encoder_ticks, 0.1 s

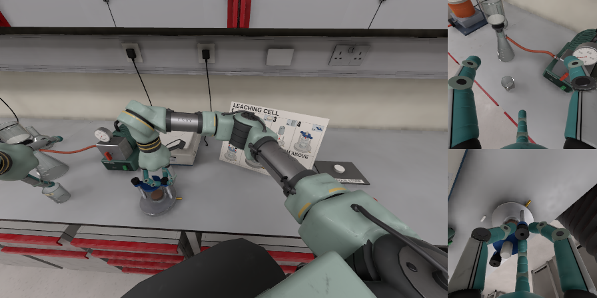R joints 86 8 -77 89 -140 127 51, 492 23 135, 0 0 -100, -96 29 0, 25, tips 0 -21 147, 18 10 147, -18 11 147. L joints 92 60 -85 114 -164 91 -15, 626 354 240, 79 19 -58, 48 -78 41, 142, tips 0 82 147, 71 -41 147, -71 -41 147. Torso joints 409. Base. Head -24 40. Camera 105 -32 555, 70 -31 -64, -41 -91 0
3029,2144,1169,3056,460,3494,2626,25,0,-21,147,18,10,147,-18,11,147,3100,2728,1084,3350,178,3081,1879,142,0,82,147,71,-41,147,-71,-41,147,409,0,0,2048,1775,2502

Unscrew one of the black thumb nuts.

3028,2142,1178,3054,448,3512,2682,7,0,-15,144,9,5,142,-10,6,143,3106,2727,1086,3348,183,3085,1874,142,0,82,147,71,-41,147,-71,-41,147,404,0,0,2048,1775,2503
